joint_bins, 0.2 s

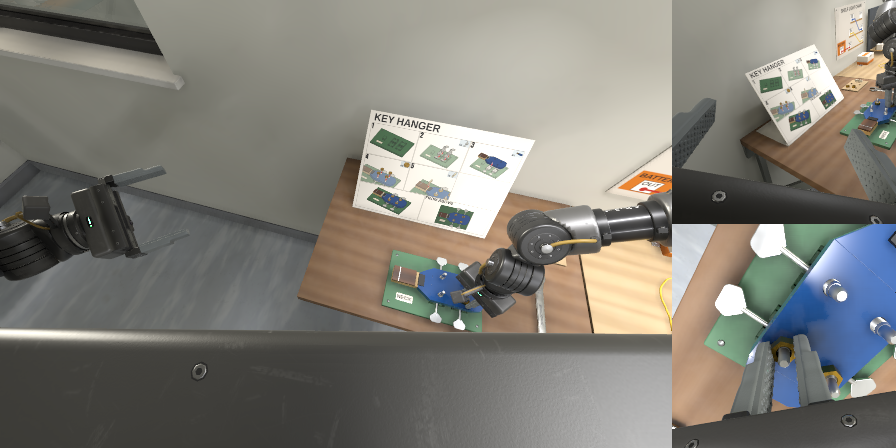R joints 73 51 -124 127 -54 -36 -146, 291 -329 58, 0 0 -100, 84 54 0, 18. L joints -30 58 23 130 -32 28 -147, 379 296 356, 47 -88 -7, -83 -41 -39, 110. Torso joints 885. Base. Camera 117 1 744, 50 0 -87, 1 -100 0

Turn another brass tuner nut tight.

127 128 129 128 127 129 205 0 128 128 128 128 128 128 128 255 128 128 128 128
